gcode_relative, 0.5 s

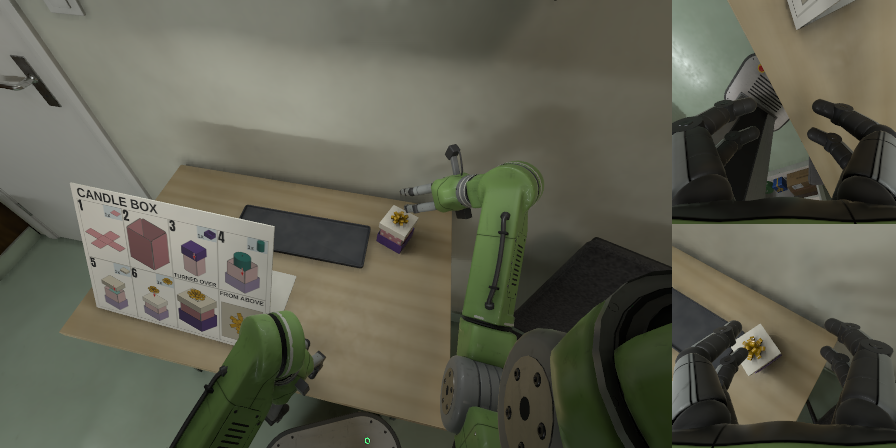R 548 -328 164, 66 9 -74, 14 -99 0, 92, tips 18 -55 147, 18 53 147, -18 53 147, -18 -54 147. L 241 40 45, 0 0 -100, 62 -78 0, 58, tips 18 37 137, 18 -37 137, -18 -36 137, -18 36 137. Base. Camera 103 -16 723, 58 -13 -80, -21 -98 0

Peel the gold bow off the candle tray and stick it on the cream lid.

T1 G91 G1 X-17.9 Y-38.7 Z28.8 A0.0 B0.0 C0.0 S109.1
T1 M100 (thumb) 0.0 -1.6 0.1
T1 M100 (index) 0.0 2.5 0.1
T1 M100 (middle) 0.0 2.5 0.1
T1 M100 (ring) 0.0 -1.3 0.2
T2 G91 G1 X0.0 Y0.0 Z0.0 A0.0 B0.0 C0.0 S57.5
